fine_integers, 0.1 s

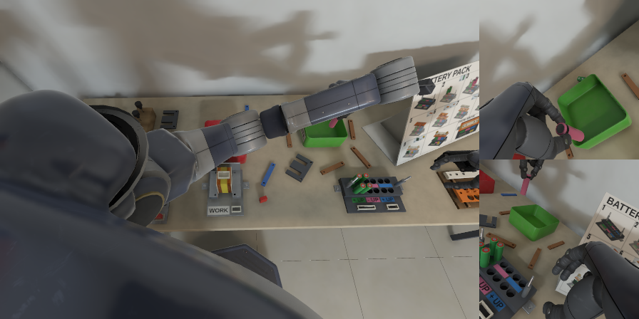R 614 -304 992, -8 33 -94, 55 80 23, 40, tips 15 19 125, 24 74 126, 6 74 125, -10 40 66, -21 39 60. L 607 25 1057, 0 0 -100, -83 -56 0, 5, tips 15 -32 124, 16 -60 126, 7 -45 63, -10 -43 56, -22 -42 51. Base. Head 34 60. Camera 90 35 1526, 41 27 -87, 55 -83 0
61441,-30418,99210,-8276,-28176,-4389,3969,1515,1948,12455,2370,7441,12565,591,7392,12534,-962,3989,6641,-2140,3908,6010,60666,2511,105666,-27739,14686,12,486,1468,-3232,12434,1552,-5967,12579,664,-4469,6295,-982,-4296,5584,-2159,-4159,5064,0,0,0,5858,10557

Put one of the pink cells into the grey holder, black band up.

61437,-30399,99191,-8279,-28184,-4376,3950,1526,1924,12457,2377,7382,12568,590,7411,12539,-963,3992,6652,-2060,3892,5968,59847,-2748,105267,-27488,15194,-14,0,1580,-4729,11952,1791,-4450,12059,658,-4476,6305,-994,-4321,5567,-2120,-4160,5060,-10,11,3,5870,10551
